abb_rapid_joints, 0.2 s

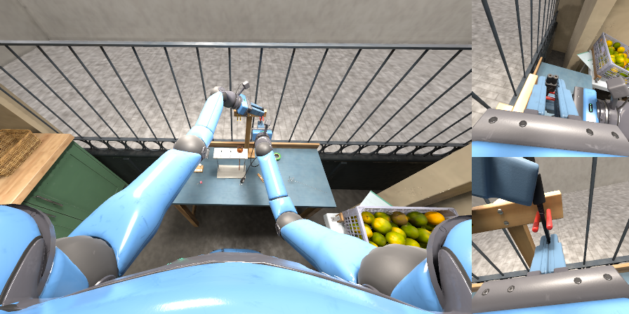R joints -13 19 82 -31 -26 -150, 757 -115 331, 98 -1 -21, -1 -100 1, 4. L joints -11 60 34 60 -76 102, 747 -105 424, 12 -88 -46, -99 -13 0, 19. Torso joints 806. Base. Head 1 55. Camera 103 2 941, 58 1 -82, 2 -100 0
T_ROB_R: MoveAbsJ [-12.6,18.7,81.7,-30.8,-26.2,-149.8], vmax, fine, tool0;
T_ROB_R: g_MoveTo 4.1;
T_ROB_L: MoveAbsJ [-11.0,60.4,33.6,60.1,-75.6,102.3], vmax, fine, tool0;
T_ROB_L: g_MoveTo 18.9;
Set_torso [805.7];
Set_base [0.0,0.0,0.0];
Set_head [1.4,54.7];

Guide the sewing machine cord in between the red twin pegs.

T_ROB_R: MoveAbsJ [-12.7,18.5,81.1,-31.7,-25.5,-148.7], vmax, fine, tool0;
T_ROB_R: g_MoveTo 0.0;
T_ROB_L: MoveAbsJ [-11.0,60.5,32.6,60.3,-75.1,101.5], vmax, fine, tool0;
T_ROB_L: g_MoveTo 0.0;
Set_base [0.0,-0.1,0.0];
